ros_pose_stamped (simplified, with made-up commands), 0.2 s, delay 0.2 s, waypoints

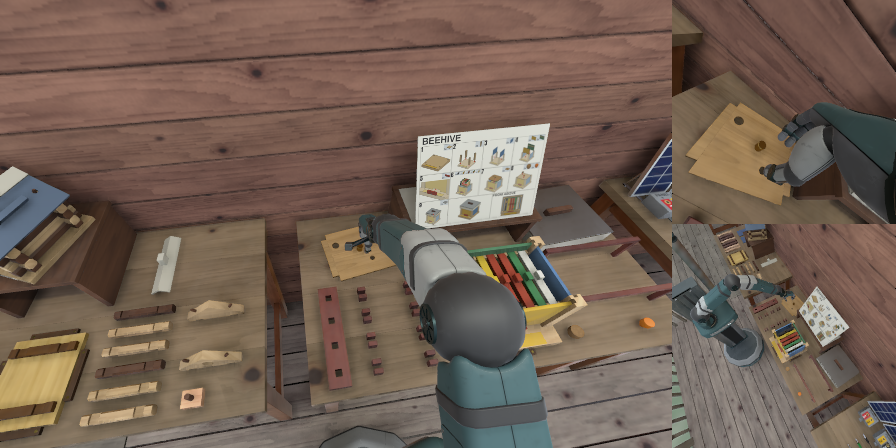R 221 677 135, 0 -1 -100, 25 97 -1, 42, tips 15 18 124, 21 75 125, 4 76 126. Base. Head 70 53. Camera -34 243 873, 21 57 -80, 94 -35 0
pose: {position: {x: 0.2208, y: 0.6768, z: 0.1351}, orientation: {x: 0.125, y: 0.992, z: -0.005, w: 0.001}}
gripper: {position: 0.0420}
thumb: {thumb_x: 0.0152, thumb_y: 0.0185, thumb_z: 0.1241}
index: {index_x: 0.0209, index_y: 0.0752, index_z: 0.1252}
middle: {middle_x: 0.0039, middle_y: 0.0756, middle_z: 0.1257}
base: {forward: 0.0000, left: 0.0000, turn_left: 0.000}
head: {pan: 1.217, tilt: 0.919}

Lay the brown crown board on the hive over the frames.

pose: {position: {x: 0.2320, y: 0.7236, z: 0.0530}, orientation: {x: 0.125, y: 0.992, z: -0.001, w: 0.005}}
gripper: {position: 0.0423}
thumb: {thumb_x: 0.0153, thumb_y: 0.0181, thumb_z: 0.1242}
index: {index_x: 0.0209, index_y: 0.0754, index_z: 0.1252}
middle: {middle_x: 0.0039, middle_y: 0.0756, middle_z: 0.1258}
base: {forward: -0.0001, left: 0.0000, turn_left: 0.000}
